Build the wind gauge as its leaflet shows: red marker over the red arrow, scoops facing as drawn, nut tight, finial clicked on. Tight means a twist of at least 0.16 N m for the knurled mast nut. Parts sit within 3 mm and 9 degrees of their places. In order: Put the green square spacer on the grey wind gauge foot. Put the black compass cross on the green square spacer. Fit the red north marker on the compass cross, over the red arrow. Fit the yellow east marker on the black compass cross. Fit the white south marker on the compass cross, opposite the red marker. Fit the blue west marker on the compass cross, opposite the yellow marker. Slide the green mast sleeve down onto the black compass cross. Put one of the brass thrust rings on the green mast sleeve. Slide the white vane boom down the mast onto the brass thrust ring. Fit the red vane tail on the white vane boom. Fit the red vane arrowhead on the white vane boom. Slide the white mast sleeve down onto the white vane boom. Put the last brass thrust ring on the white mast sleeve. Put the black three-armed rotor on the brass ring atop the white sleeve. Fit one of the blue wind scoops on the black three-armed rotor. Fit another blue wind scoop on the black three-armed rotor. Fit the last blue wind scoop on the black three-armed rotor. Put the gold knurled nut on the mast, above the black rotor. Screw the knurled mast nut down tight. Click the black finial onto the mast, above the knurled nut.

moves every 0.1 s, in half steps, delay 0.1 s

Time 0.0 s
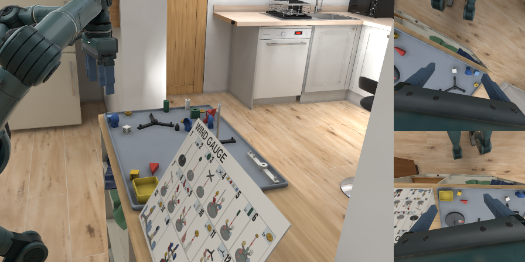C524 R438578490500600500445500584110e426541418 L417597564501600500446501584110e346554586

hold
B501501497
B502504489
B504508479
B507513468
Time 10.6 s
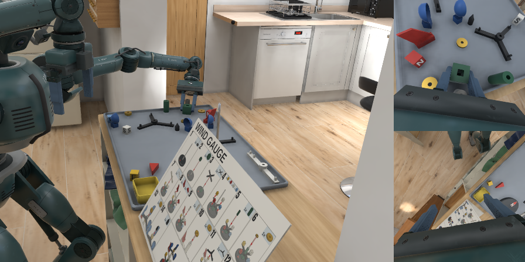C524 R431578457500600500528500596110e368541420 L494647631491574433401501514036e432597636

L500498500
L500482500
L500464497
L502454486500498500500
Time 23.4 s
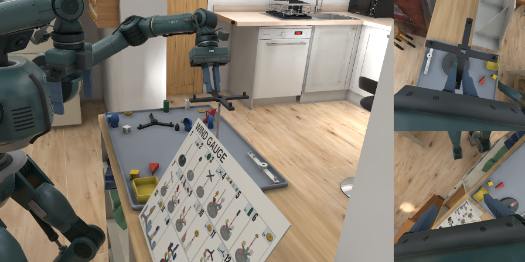C524 R431578457500600500528500596110e368541420 L513588520516586451405500469015e447559590

L501520502
L500534500
L500552500
L501572502
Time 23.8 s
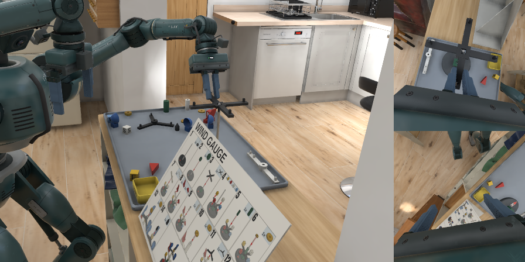C524 R431578457500600500528500596110e368541420 L513594520516586451405500469015e447561593

L501582502
L500586500e506524518
L500586500
L499588498
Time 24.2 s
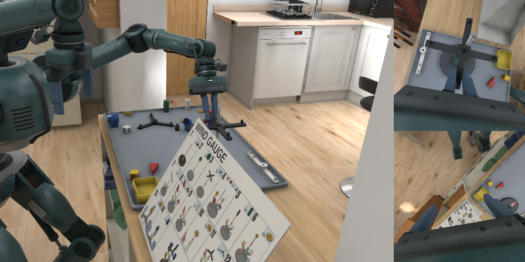C524 R431578457500600500528500596110e368541420 L514613520516586451405500469015e449567597

L500584500
L498574501
L498560501
L500542500
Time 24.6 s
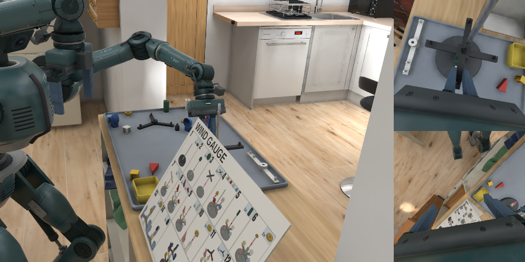C524 R431578457500600500528500596110e368541420 L514630520516586451405500469015e451573599

L501526502
L500512500
hold
hold
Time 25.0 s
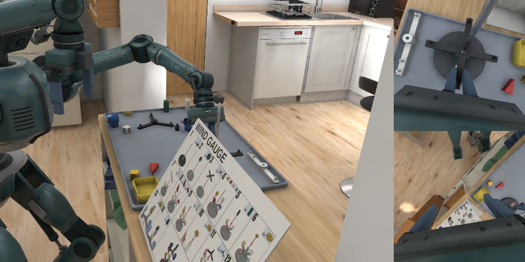C524 R431578457500600500528500596110e368541420 L514635520516586451405500469015e452576599

L500500500500500500513
hold
hold
hold
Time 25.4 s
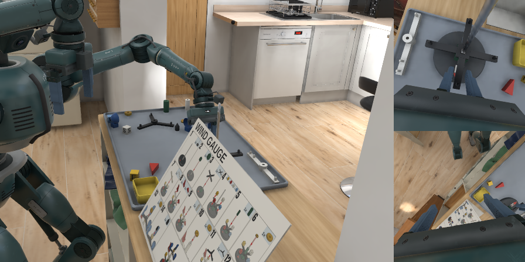C524 R431578457500600500528500596110e368541420 L514635520516586451405500469028e452576599

L500498503
L497488512
L493476525500498500508
L494472539499492498500e480478534
L496478552497488500500
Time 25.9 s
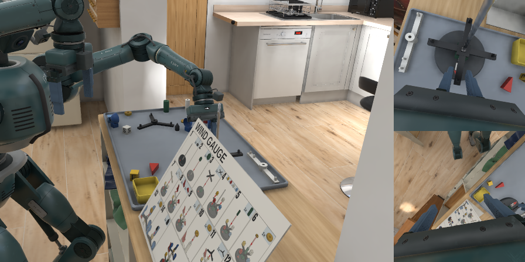C524 R431578457500600500528500596110e368541420 L513632523517586451405500468034e451575602

L500488574496488498500
L505498595496486498500
L506502604494484499500e464524576
L508506606494482499500e460530574
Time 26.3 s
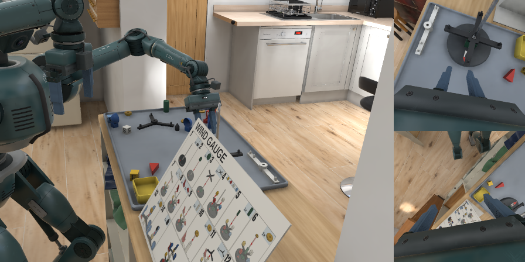C524 R431578457500600500528500596110e368541420 L513629539523584451409501459036e444574615

L508506606495478496500
L509506605495478496500
L509506605495478496500e456542559
L509506605495476496500e454540553
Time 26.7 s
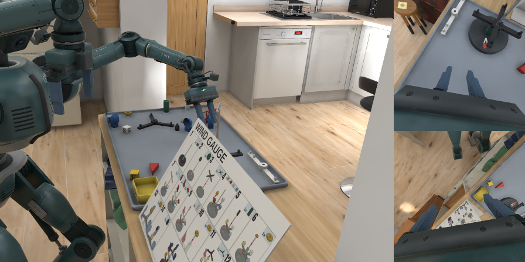C524 R431578457500600500528500596110e368541420 L515631562532581452416501446036e435580630

L509506607495476496500e454532546
L509504607495476496500e451526541
L510506609495478496500
L509506607496478495500
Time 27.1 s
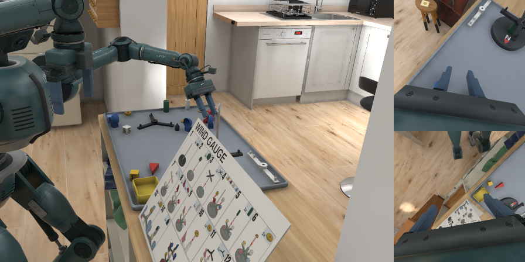C524 R431578457500600500528500596110e368541420 L517632586543578455427500431036e424588641

L508506606496480495500
L508504606496480495500
L507504599496484495500
L507506589498486497500
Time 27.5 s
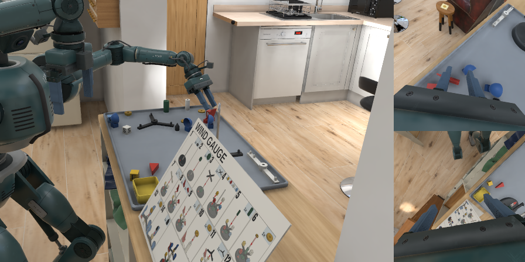C524 R431578457500600500528500596110e368541420 L518633609552575459439500421036e416594646

L505504565499490498500
L503502542
L502502520
L502500506500498500500
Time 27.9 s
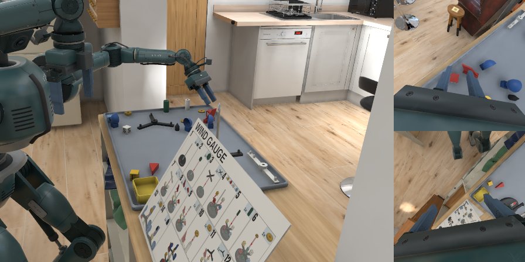C524 R431578457500600500528500596110e368541420 L519634624556574462444500417036e413596648

L500500500
hold
L500504500
L500520500
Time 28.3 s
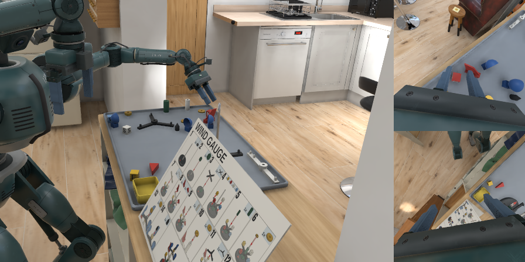C524 R431578457500600500528500596110e368541420 L520634625557573463445500416036e413596648

L500536500
L500546500
L500548500
L502540499
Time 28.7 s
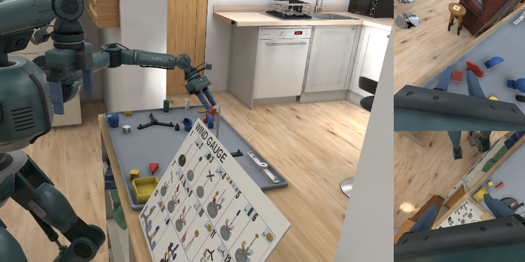C524 R431578457500600500528500596110e368541420 L520641625557574463445500416036e413597648

L502530499
L500516500
L498506501
hold
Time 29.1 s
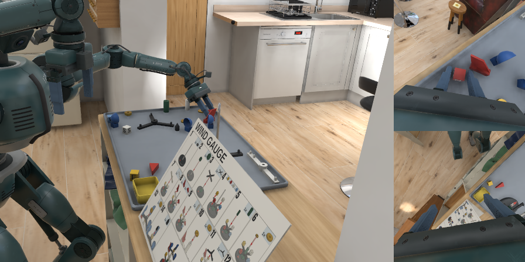C524 R431578457500600500528500596110e368541420 L520647625557574463445500416036e414597647

L500500500500498500464
hold
hold
L500500500
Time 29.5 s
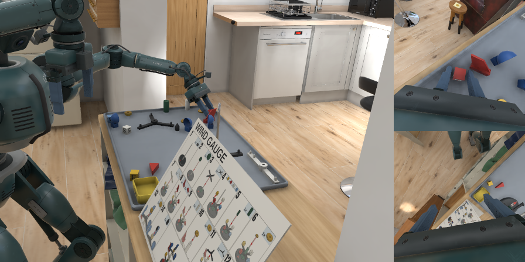C524 R431578457500600500528500596110e368541420 L520647625557574463446500416036e414597648

hold
hold
hold
hold
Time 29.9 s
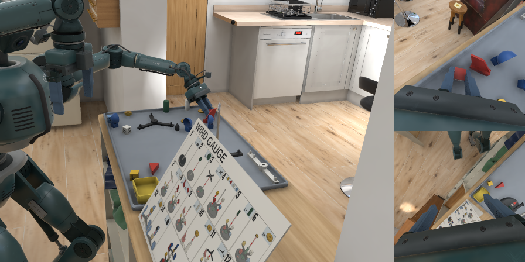C524 R431578457500600500528500596110e368541420 L520647625557573463446500416023e414597648

L500496500
L500480500500502500500
L499460498500504500500
L500438493500506500500
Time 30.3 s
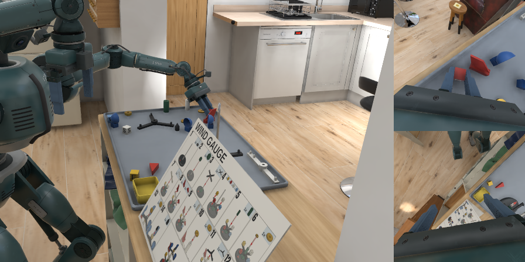C524 R431578457500600500528500596110e368541420 L520647625557574463446500416023e414597648

L500430480500510500500
L499444451500518500500
L498466422500522500500
L497482401500524500500
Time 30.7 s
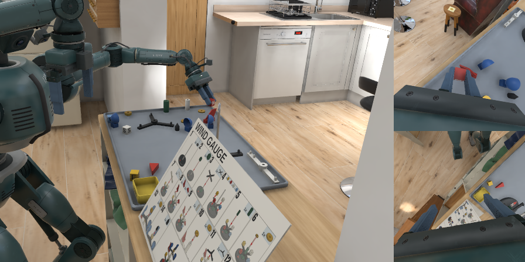C524 R431578457500600500528500596110e368541420 L520633619554573458439500421023e415595647

L494488390500524500500e525480484
L492492390500520500500
L490492388500518500500
L490496388500518500500
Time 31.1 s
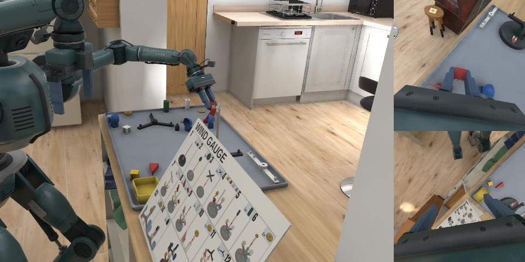C524 R431578457500600500528500596110e368541420 L518629596546574450426500432023e421592644

L490494388499520498500
L490494391500520500500e540476466
L490492388500522500500e545476460
L490492388500522500500e544476455
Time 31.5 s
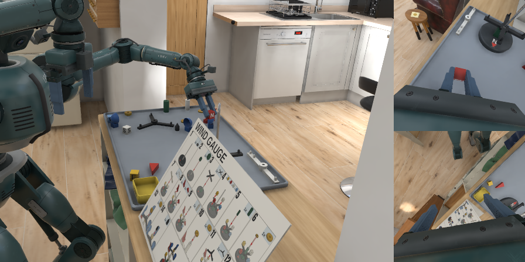C524 R431578457500600500528500596110e368541420 L516628572538574444417501444023e429588638

L489494389498522501500
L490492391497520500500
L490494391499518498500
L491496395500516500500
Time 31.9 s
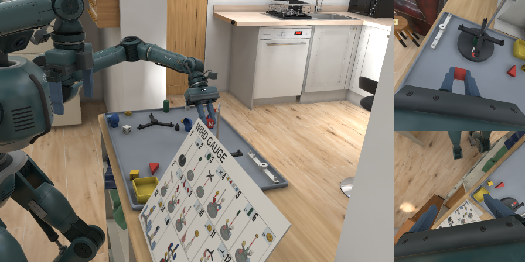C524 R431578457500600500528500596110e368541420 L514627547529574439409500458023e439583627

L492494407500514500500
L494496430500510500500
L497496458
L498498480
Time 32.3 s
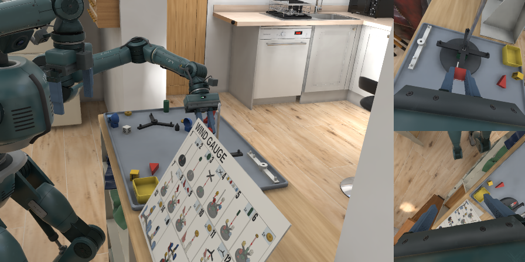C524 R431578457500600500528500596110e368541420 L512626528522574436405501468023e446582615

L500500493
hold
L500500500500502500500
hold
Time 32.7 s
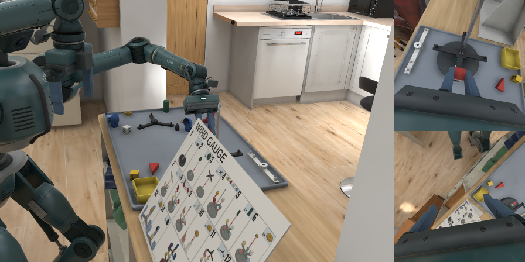C524 R431578457500600500528500596110e368541420 L512626525522574436405501468023e447581614

hold
L500508500
L500514500
L501518502e500500500
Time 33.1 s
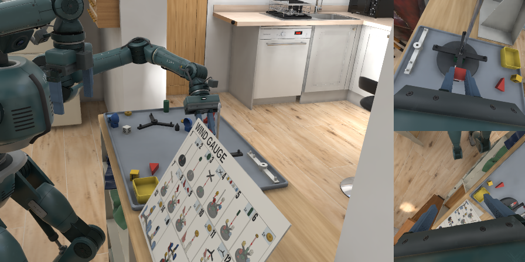C524 R431578457500600500528500596110e368541420 L512626525521574436405501469023e447582613

L501516502
L500516500
L499520498
hold
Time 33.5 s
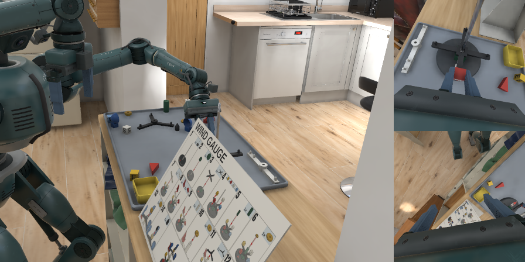C524 R431578457500600500528500596110e368541420 L512630525521574436405501469023e448582613

L498504501
hold
hold
L500500500500500500513
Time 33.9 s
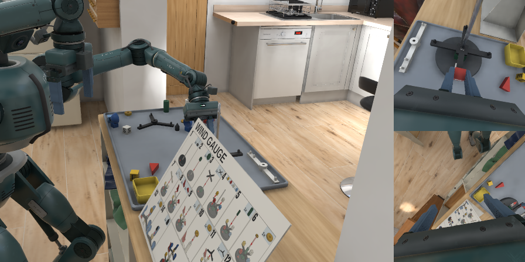C524 R431578457500600500528500596110e368541420 L512632525521574436405501469023e448583614

hold
hold
hold
L500498500
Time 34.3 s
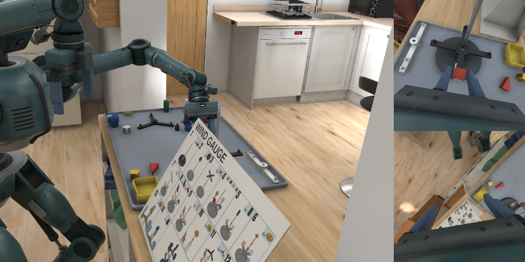C524 R431578457500600500528500596110e368541420 L512632525521574436405501469036e448583614

L500482500500502500500
L499466498
L490462493500506500500
L475466486500508500500
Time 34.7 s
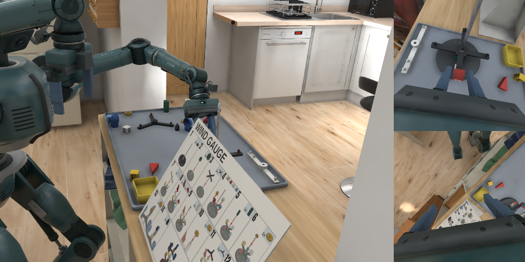C524 R431578457500600500528500596110e368541420 L512628525521574436405501470036e448582614

L447474472500510500500
L421480456500512500500
L408486448500516500500
L407492447498518501500e495478496
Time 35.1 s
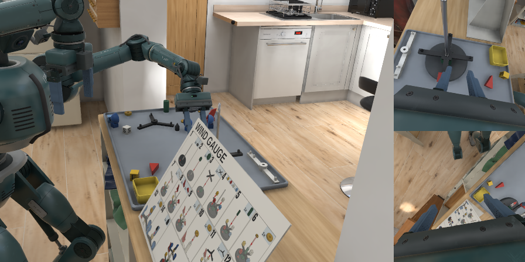C524 R431578457500600500528500596110e368541420 L503622520517574435403501476036e446579614

L405500448500518500500
L405506448500518500500
L405516448500520500500
L408528448500520503500
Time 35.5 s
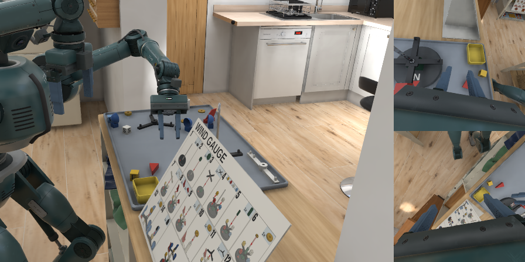C524 R431578457500600500528500596110e368541420 L483621508509574433401501488036e446574612

L417536454500516503500
L427538461500512500500
L447532472500510500500
L467524482
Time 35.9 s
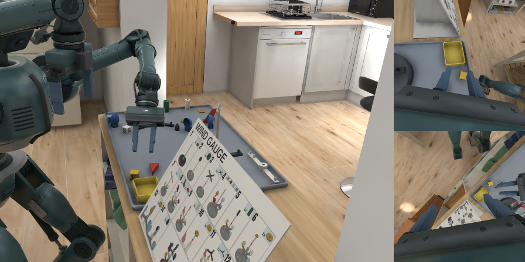C524 R431578457500600500528500596110e368541420 L462629497499574433400500502036e448573606

L485512493
hold
L500500500
hold
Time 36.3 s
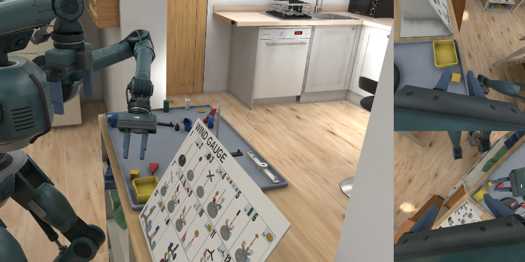C524 R431578457500600500528500596110e368541420 L457632495497574433400500505036e449573604

L500504500e499496498
L500518500e502500496
L500536500e505508494
L500548500e509514491
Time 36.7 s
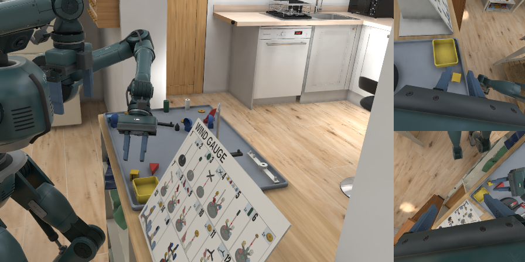C524 R431577457500600500528500596110e368541420 L458635494497574433400500505036e449573603

L500550500e510516490
L500542500e509512491
L500532500e505510494
L500516500e502506496
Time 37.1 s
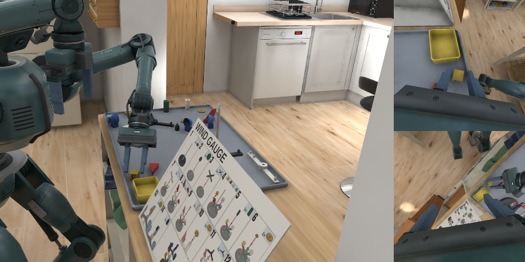C524 R431578457500600500528500596110e368541420 L458645494497574433400500505036e451576601

L500504500
hold
L500500500500500500464
hold
hold
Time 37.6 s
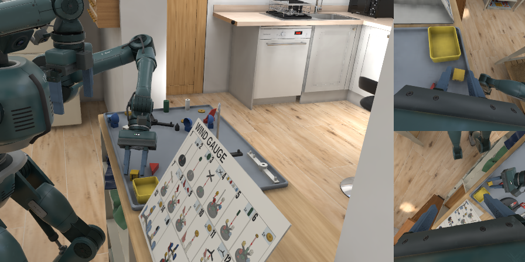C524 R431578457500600500528500596110e368541420 L458646494497574433400500505033e452577601

hold
hold
hold
L500494507
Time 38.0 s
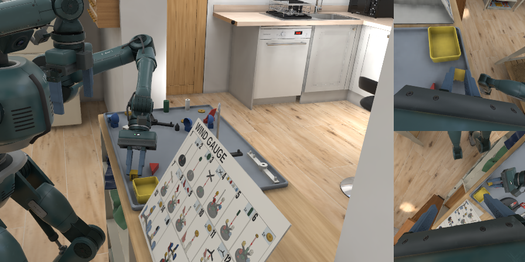C524 R431578457500600500528500596110e368541420 L458646494497574433400500505023e452577601

L500480520
L508470529500498500500
L521468529500496500500
L546470529500494500500
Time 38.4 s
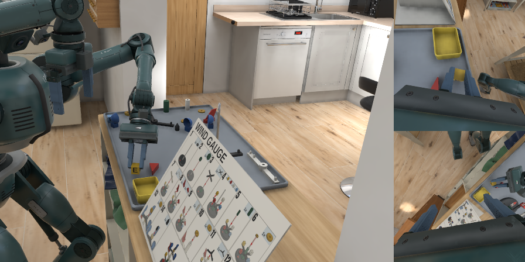C524 R431578457500600500528500596110e368541420 L458642498498574433400500504023e450576605

L576466529500492500500
L593468529500490500500
L599468527500488500500e499506506
L600468526500486500500
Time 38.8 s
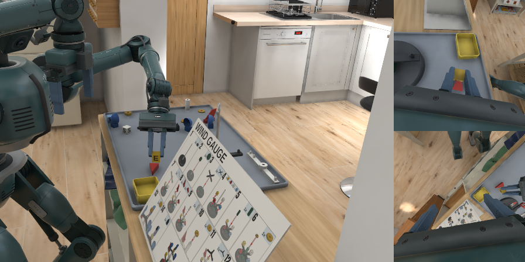C524 R431578457500600500528500596110e368541420 L476634505502574432400500497023e448579611

L602468525499486498500
L603470526502486499500
L602468525502486499500
L602468525500484500500
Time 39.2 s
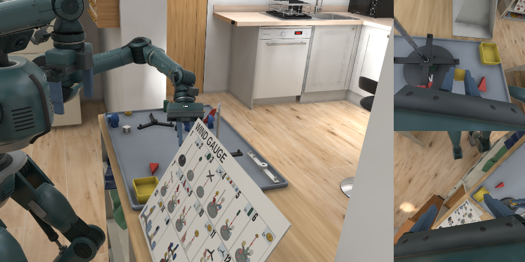C524 R431578457500600500528500596110e368541420 L498627511509574433401500487023e449581610

L600470526499484498500
L602470525499486498500
L604474521502488499500
L595486508502488499500
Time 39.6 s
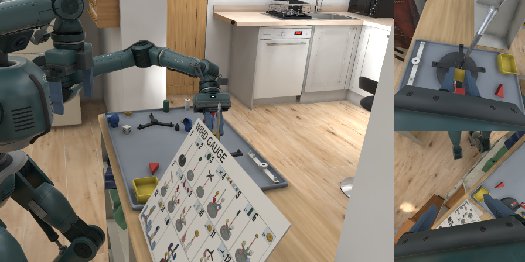C524 R431578457500600500528500596110e368541420 L520620517516573434403500477023e453582602

L579506490500488500500
L556522479499488498500
L532526476500492497500
L514518482
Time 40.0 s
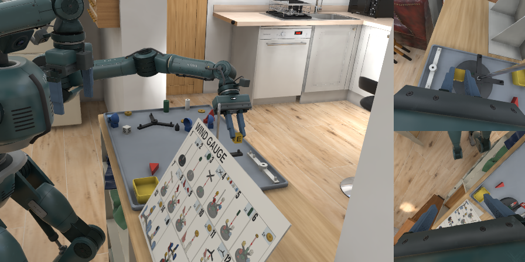C524 R431578457500600500528500596110e368541420 L535622514521573435405500469023e457586586

L504510492
hold
L500500500
hold
L500504500
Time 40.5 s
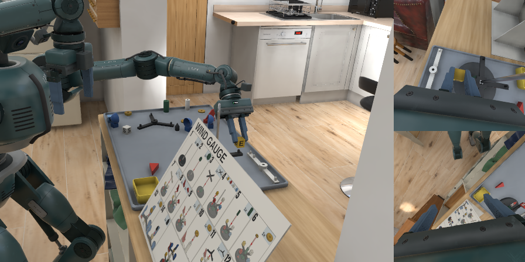C524 R431578457500600500528500596110e368541420 L536624513522574436405501468023e458587583

L498510501
L498516501
L501518502
L501518502
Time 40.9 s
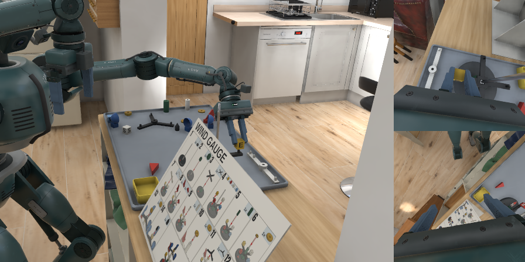C524 R431578457500600500528500596110e368541420 L536626513522574436405501468023e458588584

L500520500
L500516500499498498500e500500507
hold
L500500500500500500500
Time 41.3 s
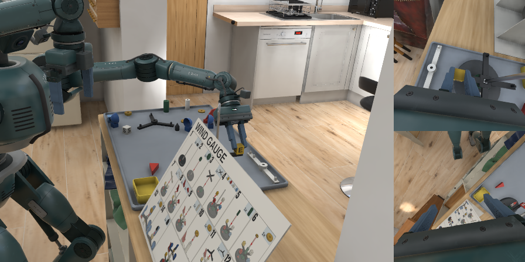C524 R431578457500600500528500596110e368541420 L536630513523573436405501468023e458589584

hold
hold
hold
L499500498500500500513
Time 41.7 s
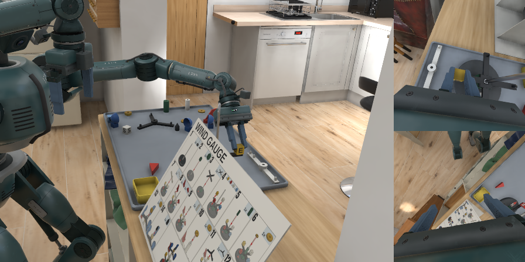C524 R431578457500600500528500596110e368541420 L536630513523573436405501468023e458589584

hold
hold
hold
L499494506
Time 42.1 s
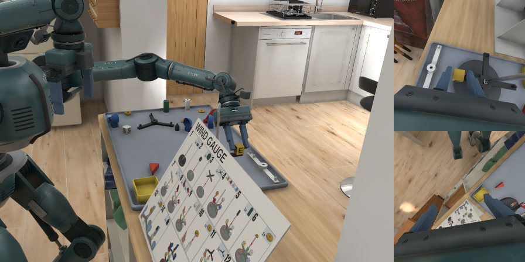C524 R431578457500600500528500596110e368541420 L536630513523573436405501468036e458589584

L496484515500498500500
L492476523500496500500
L489478525500490500500
L478480528500484500500
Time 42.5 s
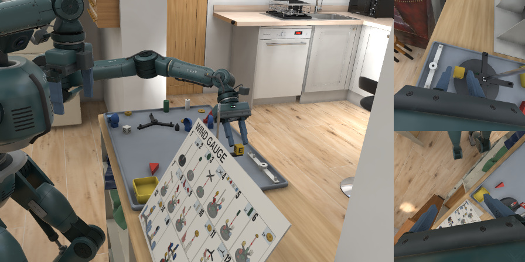C524 R431578457500600500528500596110e368541420 L535627516524573436406501466036e457587588

L458484538500478500500
L440486546500472500500
L425490550500468500500
L415494550500464503500
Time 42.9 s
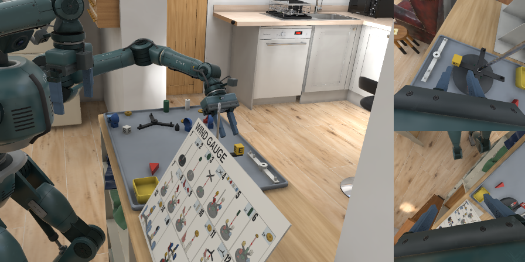C524 R431578457500600500528500596110e368541420 L529623522532573440411501454036e451579605

L410496550500462503500e442466574
L410496550500458503500e447494573
L414496552500456503500e455518567
L414494555501454502500e459522559
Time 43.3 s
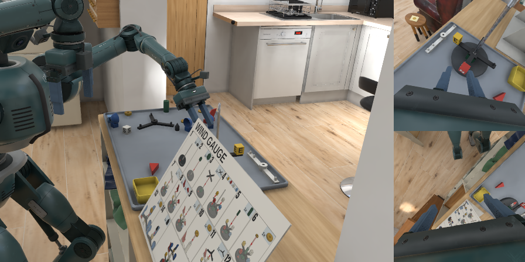C524 R431578457500600500528500596110e368541420 L508622535549573452430500428036e438572622

L414492555501456502500
L416494554501460502500
L420496550501466502500
L430496543501472502500
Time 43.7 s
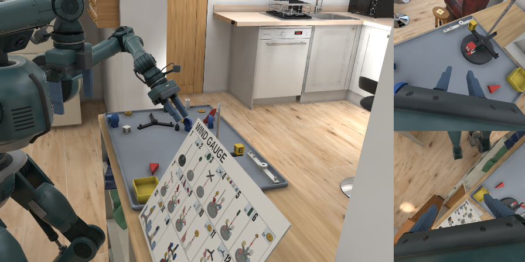C524 R431578457500600500528500596110e368541420 L489620547561573470456499410036e429576634

L449496532503480500500e479502518
L468498521503488500500e488498507
L485500511
hold
